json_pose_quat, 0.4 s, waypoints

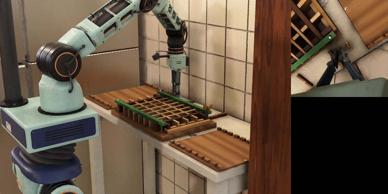R 608 209 29, 0 1 -100, 37 93 0, 10. Base. Camera -465 -1295 590, 50 81 -29, 85 -53 -3
{"arm": {"position": [0.608, 0.209, 0.029], "rotation": [0.002, -0.191, -0.982, -0.002], "gripper": 0.010}, "base": [0.000, 0.000, 0.000]}

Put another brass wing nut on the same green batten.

{"arm": {"position": [0.608, 0.209, 0.024], "rotation": [0.006, -0.188, -0.982, -0.004]}}
